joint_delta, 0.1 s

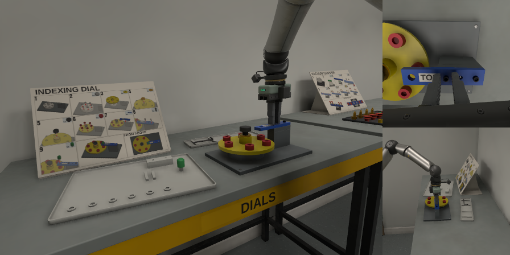R joints 47 43 -66 101 43 66 -42, 22 -510 109, 0 0 -100, -99 -10 0, 18. Torso joints 499. Camera 587 10 260, -42 -88 -22, -89 44 -6

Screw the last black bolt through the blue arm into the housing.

R530464559498450473283500
